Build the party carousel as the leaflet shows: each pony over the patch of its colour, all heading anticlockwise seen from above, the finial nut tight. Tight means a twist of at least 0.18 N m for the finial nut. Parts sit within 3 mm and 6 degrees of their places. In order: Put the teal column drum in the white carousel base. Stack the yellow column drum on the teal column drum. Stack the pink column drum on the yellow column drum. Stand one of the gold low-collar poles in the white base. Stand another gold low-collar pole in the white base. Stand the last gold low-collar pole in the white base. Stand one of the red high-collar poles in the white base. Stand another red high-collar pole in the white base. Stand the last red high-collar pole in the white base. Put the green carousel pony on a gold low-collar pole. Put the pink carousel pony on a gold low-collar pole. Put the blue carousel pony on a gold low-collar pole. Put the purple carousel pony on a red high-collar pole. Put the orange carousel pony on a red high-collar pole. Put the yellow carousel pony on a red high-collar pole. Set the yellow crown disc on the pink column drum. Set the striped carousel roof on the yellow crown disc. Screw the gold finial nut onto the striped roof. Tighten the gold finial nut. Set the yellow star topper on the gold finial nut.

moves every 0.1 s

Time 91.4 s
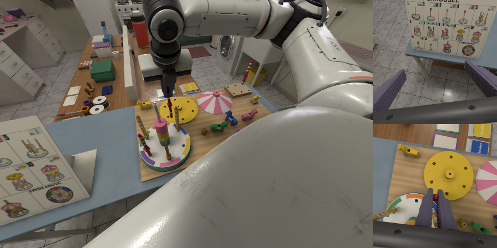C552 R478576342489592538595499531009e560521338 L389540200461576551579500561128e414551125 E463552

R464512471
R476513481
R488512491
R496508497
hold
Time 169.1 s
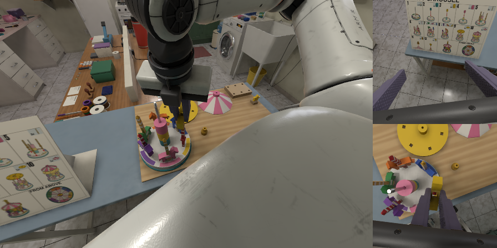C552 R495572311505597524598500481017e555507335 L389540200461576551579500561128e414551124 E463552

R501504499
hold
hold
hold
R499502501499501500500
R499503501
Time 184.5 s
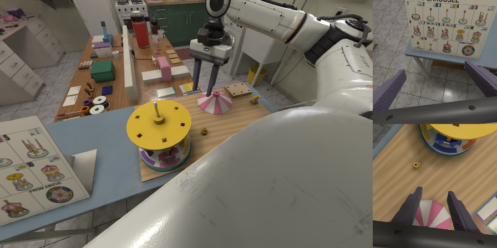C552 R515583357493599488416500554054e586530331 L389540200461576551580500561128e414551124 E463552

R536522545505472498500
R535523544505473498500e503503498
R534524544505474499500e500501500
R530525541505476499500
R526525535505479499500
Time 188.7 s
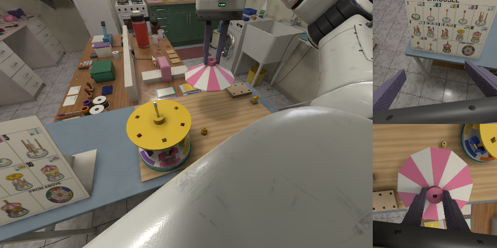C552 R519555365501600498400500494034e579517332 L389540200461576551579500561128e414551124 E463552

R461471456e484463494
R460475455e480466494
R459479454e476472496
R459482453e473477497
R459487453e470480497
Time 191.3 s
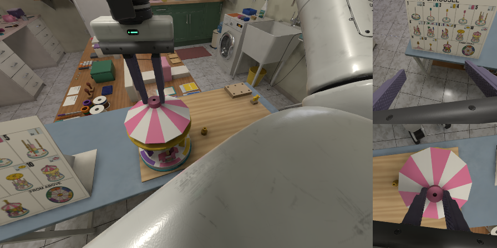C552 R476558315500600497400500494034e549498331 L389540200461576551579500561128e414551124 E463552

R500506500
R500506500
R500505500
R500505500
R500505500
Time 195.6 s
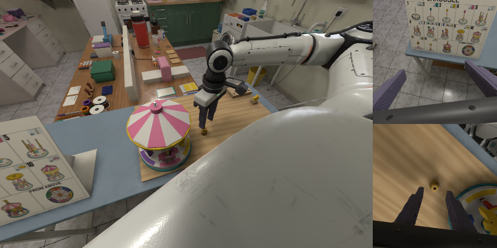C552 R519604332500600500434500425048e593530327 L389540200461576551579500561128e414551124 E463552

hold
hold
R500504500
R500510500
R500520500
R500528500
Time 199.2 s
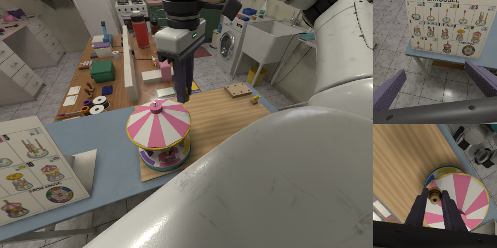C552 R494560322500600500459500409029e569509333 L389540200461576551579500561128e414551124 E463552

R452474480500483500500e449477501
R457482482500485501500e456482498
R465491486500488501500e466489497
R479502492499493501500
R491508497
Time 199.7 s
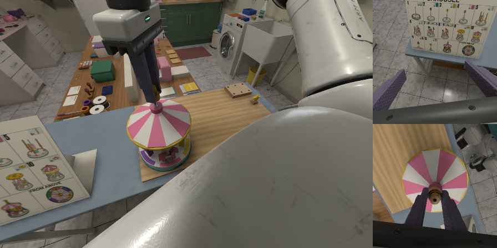C552 R476555315501600500479500402029e548501333 L389540200461576551579500561128e414551124 E463552

R498507499500499501500
hold
hold
hold
R500500501
R500501501
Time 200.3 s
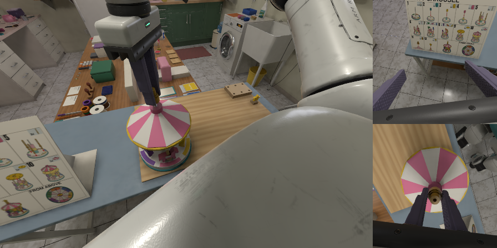C552 R476556315500600500480500402029e548502333 L389540200461576551580500561128e414551124 E463552

R500503500
R500504500
R500505500
R500506500
R500506500
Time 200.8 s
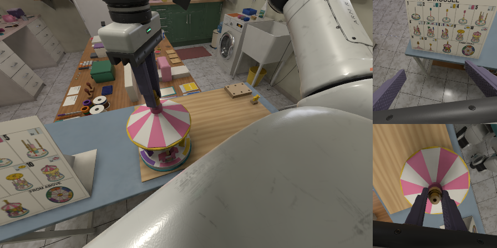C552 R476559315500600500480500402029e548503334 L389540200461576551579500561128e414551124 E463552

R500505500
R500505500
R500504500
R500500500
R500500501
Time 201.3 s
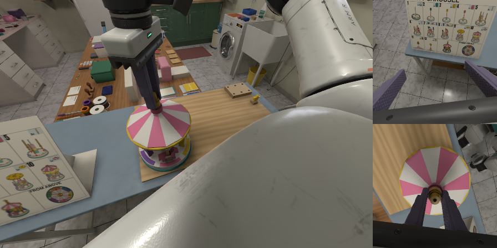C552 R476560315500600500480500402029e548504334 L389540200461576551579500561128e414551124 E463552

hold
hold
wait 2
R500500501500502500500
R500500501500512500500
R500500501500524500500
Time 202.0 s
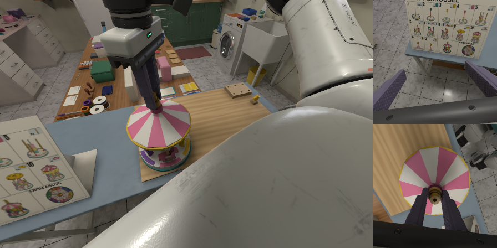C552 R476560315500600500473500404029e548504334 L389540200461576551579500561128e414551124 E463552

R500500501500538499500e501491496
R500501501500549499500
R500501501500555500500e503488494
R500501501501557500500
R500501501500557499500e502487493
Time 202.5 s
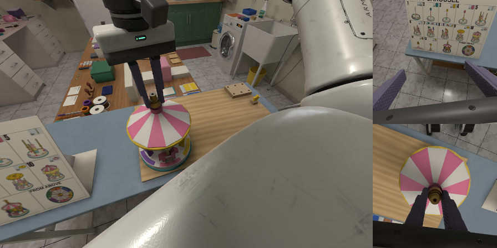C552 R476560315500600500408500460029e549499331 L389540200461576551579500561128e414551124 E463552

R500501501500557499500
R500501501501556499500e501486492
R500501501500556499500
R500501501500557499500e501486490
R500501501500557499500
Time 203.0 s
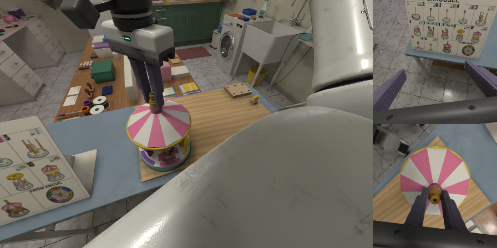C552 R476560315499600499421500561029e550492327 L389540200461576551579500561128e414551124 E463552

R500501501500556499500e499485489
R500501501500556499500
R500501501500557499500e498484487
R500501501500557499500
R500501501500556499500
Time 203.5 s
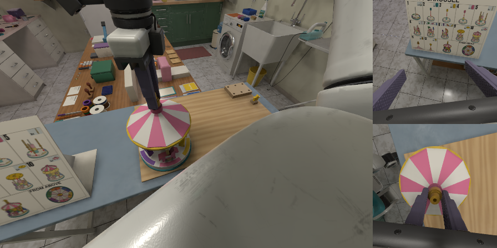C552 R476560315499600500514500599029e551484321 L389540200461576551579500561128e414551125 E463552

R500501501500556499500e498492494
R500501501500557500500e499498499
R500501501500557500500e499502501
R500501501499556500500e499501500
R500501501500556500500e500500500
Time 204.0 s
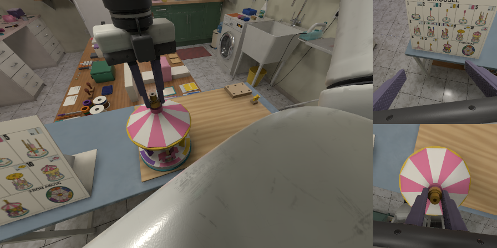C552 R476560315500600500593500536029e551482319 L389540200461576551579500561128e414551125 E463552

R500501501500556500500e499502502
R500501501500556500500e500501501
R500501501500556500500e499500500
R500501501500553500500
R500501501500543500500
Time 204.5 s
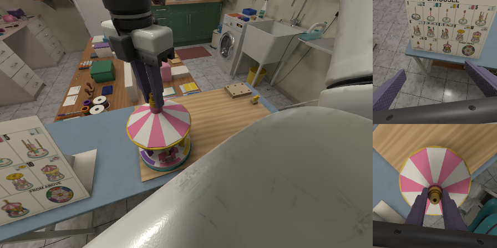C552 R476560314500600500579500438029e550482319 L389540200461576551579500561128e414551124 E463552

R500501501500532500500
R500501501500518500500
hold
hold
R500500501500500500500
hold
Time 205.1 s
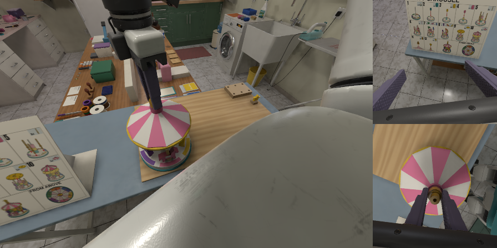C552 R476560315500600500556500417029e550480317 L389540200461576551579500561128e414551124 E463552

hold
hold
R500500501500499500515
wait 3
R500500500
hold
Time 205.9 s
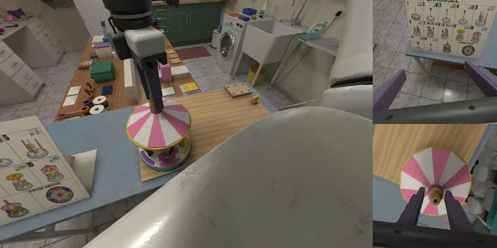C552 R476560315500600500556500417044e550480317 L389540200461576551579500561128e414551124 E463552

R500500499500499500500
R500500500500490500500
R500500500500477500500
R500500500500462500500
R500501500500450500500e501513512
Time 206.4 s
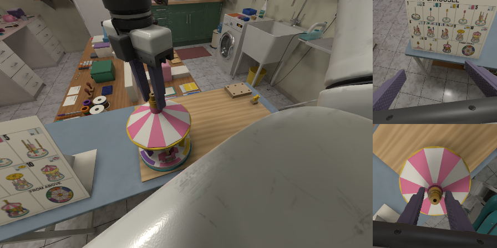C552 R476560315500600500586500448044e550483320 L389540200461576551580500561128e414551124 E463552

R500501500500444500500
R500500500500442500500
R500500500500441500500e499515512
R500500500500441500500
R500500500500441500500e498513509
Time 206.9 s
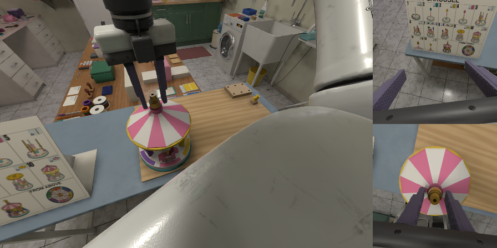C552 R476560315499600500585500553044e550491327 L389540200461576551580500561128e414551124 E463552

R500500500500441500500
R500500500500441500500
R500500500500441500500e497512507
R500501500500441500500
R500500500500440500500
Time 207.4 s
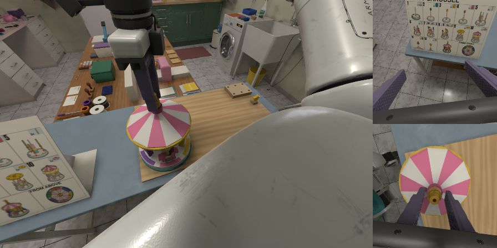C552 R476560315500600499490501600044e549499331 L389540200461576551579500561128e414551124 E463552

R500500500500440500500e496511505
R500500500500441500500
R500500500501441500500
R500500500500441500500e497510505
R500501500500441500500
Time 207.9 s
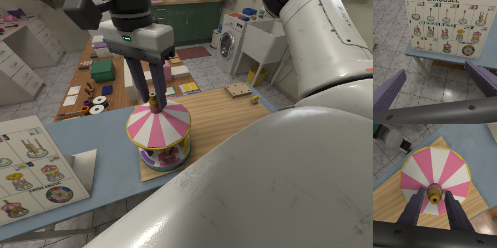C552 R476560315500600499406501535044e547505334 L389540200461576551580500561128e414551124 E463552

R500500500500441501500e497510504
R500500500500441500500
R500500500500441500500e496509503
R500501500500440500500
R500500500500440500500
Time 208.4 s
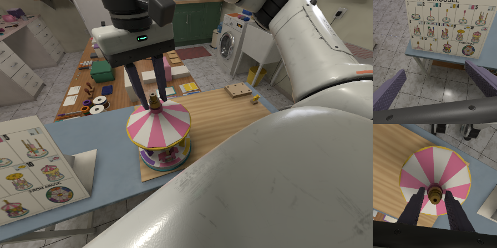C552 R476560315501600500427500431044e545511337 L389540200461576551579500561128e414551124 E463552

R500500500500442500500e499500500
R500500500500444500500e502496499
R500500500500452501500
R500500500500464500460
R500500500500479500460
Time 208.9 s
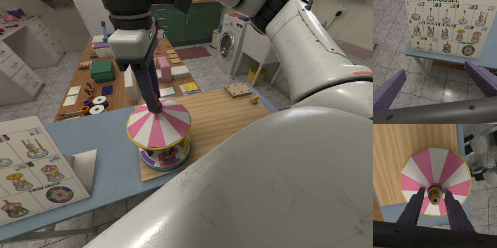C552 R476560315500600501505501400044e545513337 L389540200461576551580500561128e414551124 E463552

R500500500500492500460
R500500500
R500500500500500500471
hold
R500500501500501500500
R500500501500511500500e502496499
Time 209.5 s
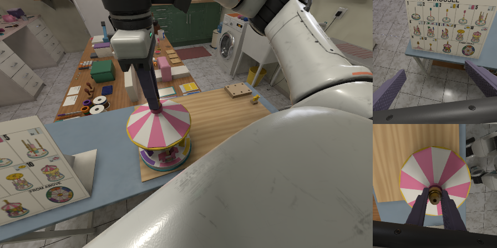C552 R476560315500600500506500400027e544514337 L389540200461576551579500561128e414551124 E463552

R500500501500523500500
R500500501500538500500
R500500501500550500500e504490497
R500500501500556500500
R500500501500559500500e504488496
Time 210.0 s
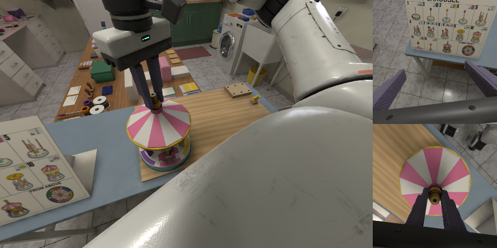C552 R476560315500600500431500428027e546510336 L389540200461576551579500561128e414551124 E463552

R500500501500560500500
R500500501500560500500e504488495
R500500501500560500500
R500500501500560500500e503487494
R500500501500560500500
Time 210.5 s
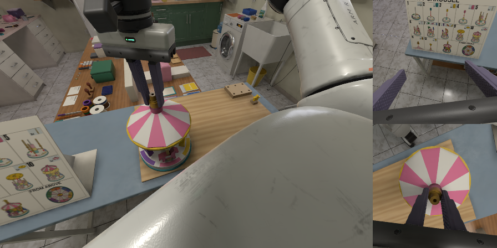C552 R476560315500600500405500531027e548503334 L389540200461576551579500561128e414551124 E463552

R500500501500559500500
R500500501500559499500e503486493
R500500501500560500500
R500500501500560500500
R500500501500559499500e502486492
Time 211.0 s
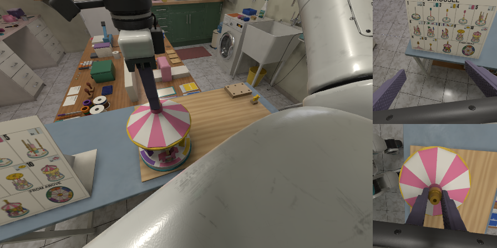C552 R476560315500600500486500599027e550497330 L389540200461576551579500561128e414551124 E463552

R500500501500559500500
R500500501500560500500e502485490
R500500501500560499500
R500500501500559500500e501485489
R500500501500559500500
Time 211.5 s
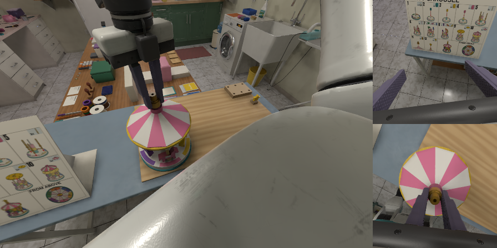C552 R476560315500600500583500556027e550489325 L389539200461576551579500561128e414551124 E463552

R500500501500559500500e500483487
R500500501500559500500
R500500501500560500500
R500500501500559500500e499492493
R500500501500557500500e499499499
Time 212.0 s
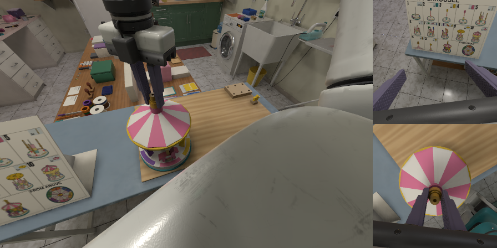C552 R476561315500600500587500451027e550482319 L389540200461576551579500561128e414551124 E463552

R500500501500548500500
R500500501500536500500
R500500501500521500500
R500500501500508500500
hold
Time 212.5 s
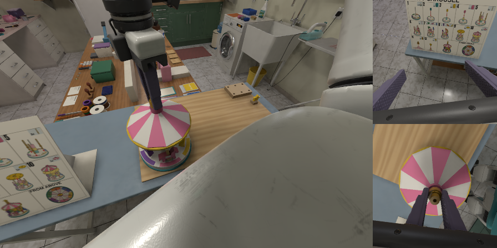C552 R476561315500600500556500417027e550480318 L389540200461576551579500561128e414551124 E463552

hold
R500500501500499500517
hold
hold
hold
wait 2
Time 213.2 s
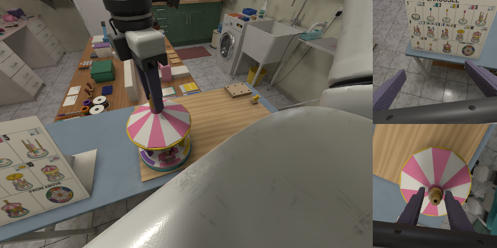C552 R476560315500600500557500418044e550480318 L389540200461576551580500561128e414551124 E463552

R500500499500496500500
R500500499500485500500
R500500500500470500500
R500500500500455500500
R500501500500446500500e500514512
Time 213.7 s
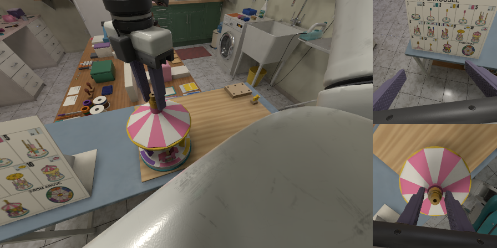C552 R476560315500600500586501448044e550485322 L389540200461576551580500561128e414551124 E463552

R500501500500443500500
R500500500500442500500
R500500500500442500500e498514510
R500500500500442500500
R500500500500442500500e497513508
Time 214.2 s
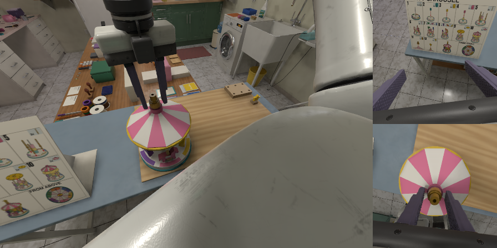C552 R476560315499600500586501552044e550493328 L389540200461576551580500561128e414551124 E463552

R500500500500442500500
R500500500500442500500e497512507
R500500500500442500500
R500500500500442500500
R500500500500442500500e496511506
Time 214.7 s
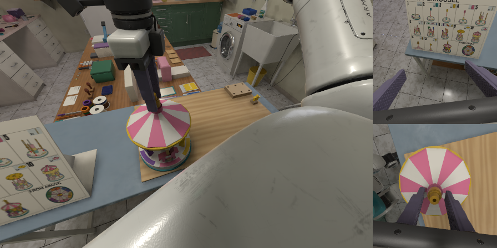C552 R476560315500600499494501600044e549500332 L389539200461576551579500561128e414551124 E463552

R500500500501442500500
R500500500500442500500e496510505
R500501500500442500500
R500500500500443500500e497510504
R500500500500442500500
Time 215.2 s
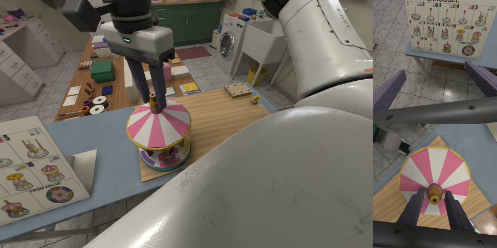C552 R476561315500600499409500541044e547506335 L389540200461576551580500561128e414551124 E463552

R500500500500442500500e497510504
R500500500500442501500
R500500500500442501500e497509503
R500501500500442500500
R500500500500447500500e496507502
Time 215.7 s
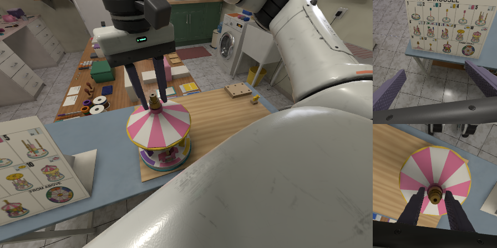C552 R476561315500600500422500438044e545512337 L389540200461576551579500561128e414551124 E463552

R500500500500458500500e501498499
R500500500500471500460
R500500500500486500460e501496499
R500500500500497500460
hold
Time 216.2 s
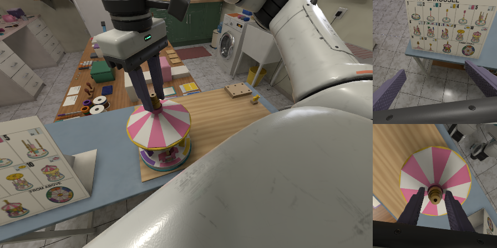C552 R476561315500600500457500410040e545511336 L389540200461576551580500561128e414551124 E463552

R500500500500500500460
hold
R500500501500505500500
R500500501500516500500
R500500501500530500500
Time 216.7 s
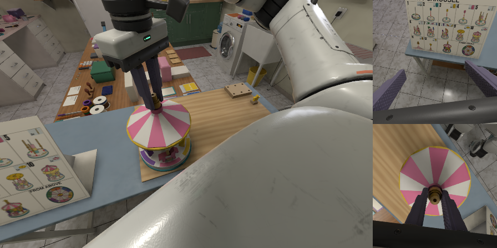C552 R476561315500600500448500415028e546510336 L389540200461576551579500561128e414551124 E463552

R500500501500544500500e503492497
R500500501500554500500
R500500501500558500500e504488495
R500500501500559500500
R500500500500559500500
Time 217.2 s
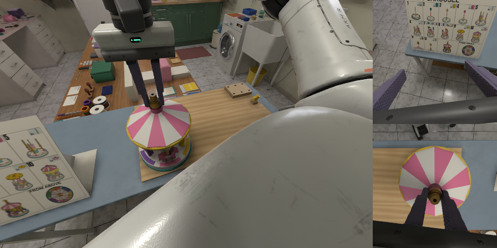C552 R476560315500600499400500494028e547505335 L389539200461576551579500561128e414551125 E463552

R500500500500558499500e503487495
R500500500500558499500
R500500500500558499500e502487494
R500500501500558499500
R500500501500558499500e501487493
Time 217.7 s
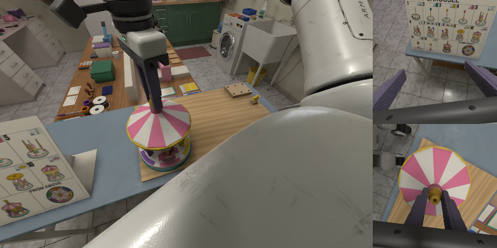C552 R476561315499600500449500586028e549499332 L389540200461576551579500561128e414551124 E463552

R500500501500558499500
R500500501500558499500e501486491
R500500501500559499500
R500500501500559500500e501486491
R500500501500558500500
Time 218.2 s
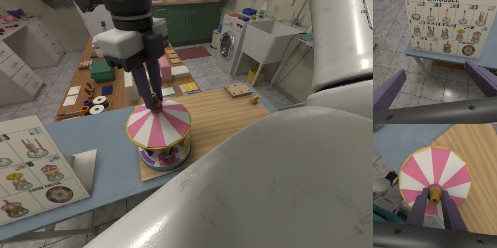C552 R476561315500600500553500585028e550492327 L389539200461576551579500561128e414551124 E463552

R500500501500558500500e500484489
R500500501500558500500
R500500501500558500500e500484487
R500500501500558500500
R500500501500558500500
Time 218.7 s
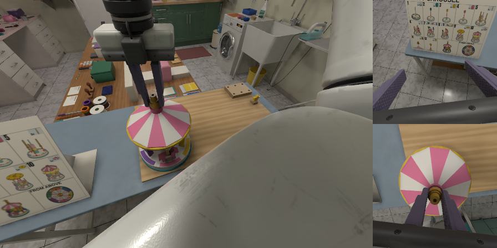C552 R476561315500600500600500492028e550484321 L389540200461576551579500561128e414551124 E463552

R500500501500558500500e499492493
R500500501500554500500
R500500501500542500500
R500500501500528500500
R500500501500514500500
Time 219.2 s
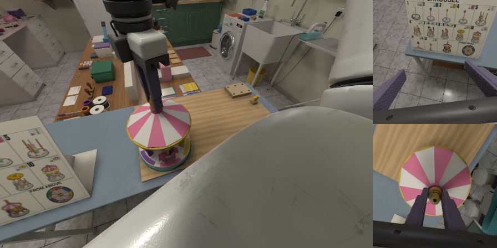C552 R476561315500600500560500420028e550480317 L389540200461576551579500561128e414551124 E463552

hold
hold
R500500501500500500516
hold
hold
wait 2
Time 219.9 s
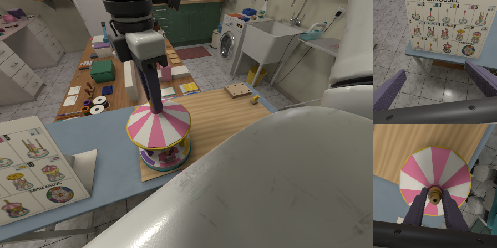C552 R476561315500600500556500417043e550479317 L389540200461576551579500561128e414551124 E463552

hold
R500500499500498500500
R500500499500489500500
R500500500500478500500e500505504
R500500501500463500500
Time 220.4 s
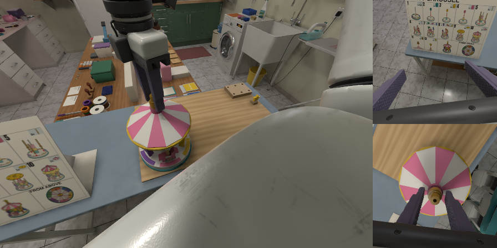C552 R476561315500600500569500427044e550480318 L389540200461576551579500561128e414551124 E463552

R500500500500450500500
R500500500500444500500e500515514
R500501500500442500500
R500500499500442500500e499514511
R500500500500442499500
